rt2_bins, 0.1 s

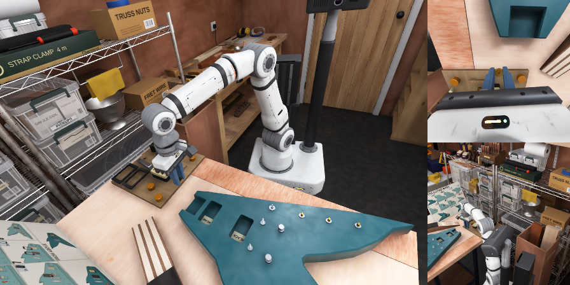R 484 -272 63, 0 0 -100, 99 -15 0, 17. Base. Camera 877 42 561, -72 -32 -61, -31 94 -13

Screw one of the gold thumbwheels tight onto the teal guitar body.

0 133 136 131 128 127 166 254 128 128 128
